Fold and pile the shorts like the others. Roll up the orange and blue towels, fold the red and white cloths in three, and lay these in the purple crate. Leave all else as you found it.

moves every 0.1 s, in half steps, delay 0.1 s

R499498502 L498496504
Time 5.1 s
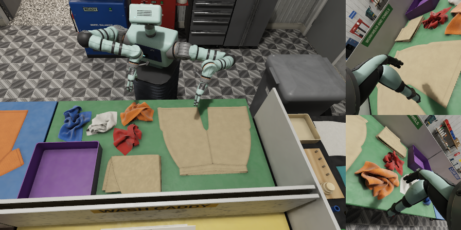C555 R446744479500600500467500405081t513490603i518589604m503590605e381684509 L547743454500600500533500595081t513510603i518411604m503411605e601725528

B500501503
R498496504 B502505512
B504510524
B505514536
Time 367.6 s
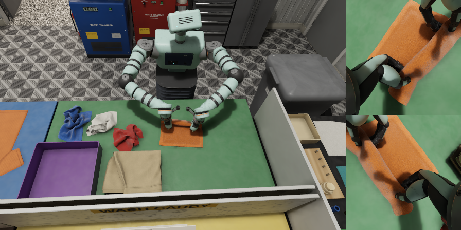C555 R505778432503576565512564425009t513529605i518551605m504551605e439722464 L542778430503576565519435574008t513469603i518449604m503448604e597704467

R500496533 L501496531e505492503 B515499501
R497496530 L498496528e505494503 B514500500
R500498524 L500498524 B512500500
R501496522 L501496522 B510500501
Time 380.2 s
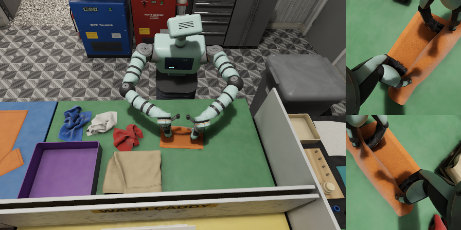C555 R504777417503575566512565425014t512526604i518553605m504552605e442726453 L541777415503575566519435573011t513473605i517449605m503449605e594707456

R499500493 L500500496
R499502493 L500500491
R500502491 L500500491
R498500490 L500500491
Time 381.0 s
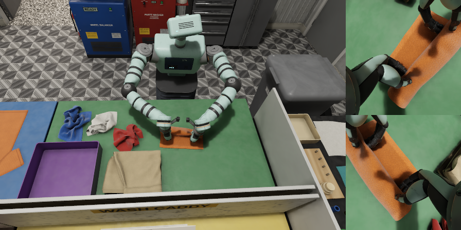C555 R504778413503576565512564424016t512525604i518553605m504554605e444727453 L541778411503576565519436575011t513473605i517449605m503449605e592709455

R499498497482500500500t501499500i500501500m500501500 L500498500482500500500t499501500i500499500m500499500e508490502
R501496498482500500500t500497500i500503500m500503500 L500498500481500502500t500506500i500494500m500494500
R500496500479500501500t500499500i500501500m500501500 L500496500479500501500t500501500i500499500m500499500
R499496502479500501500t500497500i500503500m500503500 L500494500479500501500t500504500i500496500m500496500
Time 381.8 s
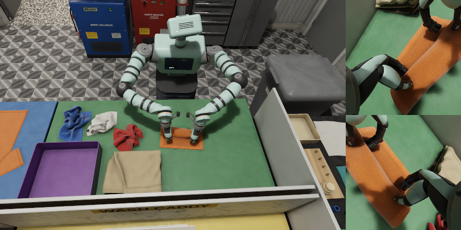C555 R504779411501593538511537408026t513520604i518559605m503559605e436728455 L541779409502593538520463591025t513479605i517442605m504442605e600703458

R500494500476500500500t500495500 L500496500475500501500t500506500i500495500m500495500
R500496500484500501500 L500496500482500500500t500505500
R500498500493500501500
hold
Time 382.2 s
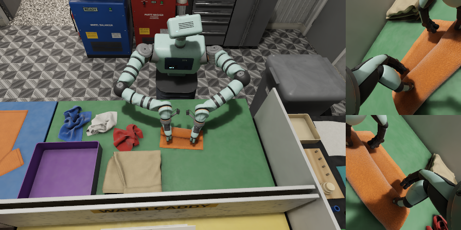C555 R504778410501598521511520403036t512515604i518564605m503564605e433728456 L541778408501598520520480596036t513485605i517436605m504436605e603701460

hold
R506494505491500500500t500501500i500499500m500499500 L506494507487500500500t500498500i500501500m500501500
R511490510482500500500t500504500i500498500 L512492512473500501500t500495500i500502500
R508492511482500500500t501507499i500496499m500498499 L510490511472500502500t501491499i500504500m500503500e520496509
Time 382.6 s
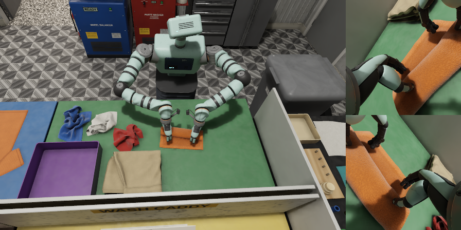C555 R504778410501598517511517402037t512515604i518565605m503564605e433729456 L542778408501599516520484597037t513485605i517436605m504436605e604700460

R504494506484500501500t500501500i500499500m500499500 L503492508477500502500t500499500i500501500m500501500e511500505
R498494504487500500500t500504500i500497500m500498500 L499494506480500500500t500496499i500503499m500503499
R498494504488500501500t500498501i500500501 L499496506482500500500t499502500i501500500m500501500
R500496504487500500500t500503500i500499500 L498496508479500501500i500501500m500502500
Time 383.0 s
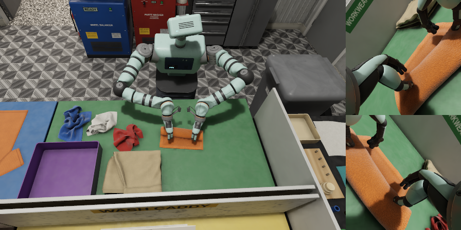C555 R505777410500600505511505401031t513519604i518562605m503563605e431729457 L543777409500600497520503598029t513480604i517439605m504438605e608699462

R502496505487500500500t500498500m500499500 L501494507478500501500
R499496506487500500500 L501494507478500501500t500497500i500502500
R499494506486500502500t500498500m500499500 L501494507479500501500t500500501i500501500m500501500
R499494506486500502500 L501494507477500502500t500497500i500501500m500501500
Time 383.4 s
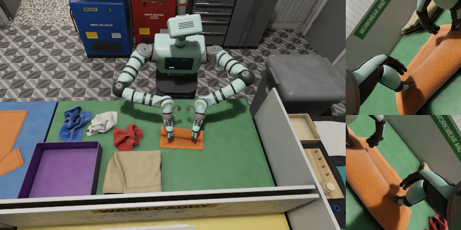C555 R505777411500600495511495401030t513519604i518561605m503561605e430730458 L543776409500598481520518596028t513481604i518440605m504440605e610703463

R500496504485500499500m500501500 L501496507475500501500t500501500i500499500m499500500
R500496504485500499500t500505499i500498500m500499500 L498496508478500501500i500501500m500501500
R499494506486500502500t500501500i500499500 L498496508478500501500t500499500i500502500m500503500
R499496506490500502500t500503500i500499500 L498498508484500501500t500497500i500501500m500501500e501516498
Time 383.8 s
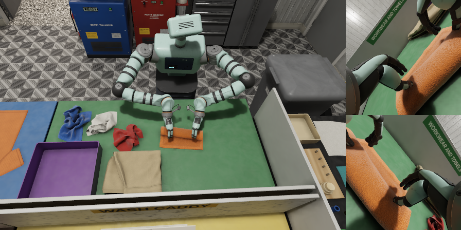C555 R505776411500599484511484402029t513519604i518560605m503561605e430732458 L543775410499594465520535592027t513480604i518440605m503441605e613708463

Rt500500501i500499500m500498500 L500498509491500500500t500492499i500503500m500501500
R501496503498500499500t500502500i500498500m500499500 L500500509493500501500t500497500i500504500m500503500
R500496504t500501500i500499500m500498500 L500500509493500501500t500498500i500501500m500502500
R500496504497500501500t500500499i500499500 L500498509491500500500t500501500i500501500m500502500
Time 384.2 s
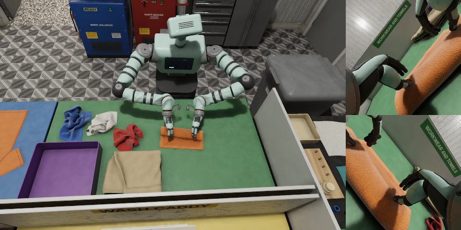C555 R505776411499598479511479403026t513521605i518559605m504559605e429733458 L543776411498590456519543588019t513475604i518444605m503443605e613711463

Rt500501500i500499500 L500500509491500500500t500497500i500504500m500505500
R500498504498500499500t500504500 L500500509489500499500
R500498504498500499500t500500501 L501500507489500499500t500497500i500504500m500505500
R500496504t500502500i500498500m500499500 L500500504504500500500t500499500i500501500m500501500
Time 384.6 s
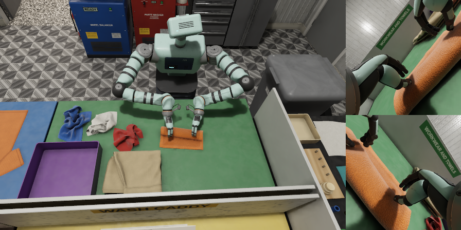C555 R505776412499597478511478403023t513522604i518557605m504558605e429733459 L543776412498586450520550585013t513473604i518447605m503448605e614714463

R501494503503500499500t500498500i500500501 L499498502520500500500t500495499i500503499m500502499
R499492502504500500500 L500498500527500499500t500501500i500501500m500501500e492464498
R499492502506500501500i500501500 L498498499528500498500t500497499i500502499m500502499
R499492502506500501500m500501500 L498496499528500498500t500501501i500500501m500500501
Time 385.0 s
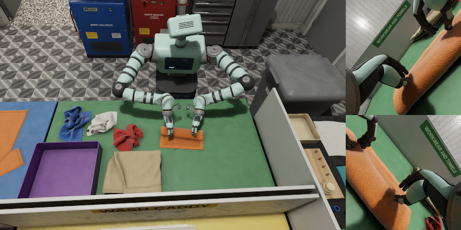C555 R506776412499598479511479403022t513522605i518557606m504557605e429733458 L543777413498591459520540589007t513470604i518450605m503450605e614711463

R499492502504500500500 L498496499529500498500t500499500i500500501m501500500
R499492502504500500500 L501498498531500499500t500496499i500503500m500501500
R500492504505500498500 L501498498529500498500t500501500i500501500m499500500
R500492504505500498500 L500498500528500498500t500502501m499500500
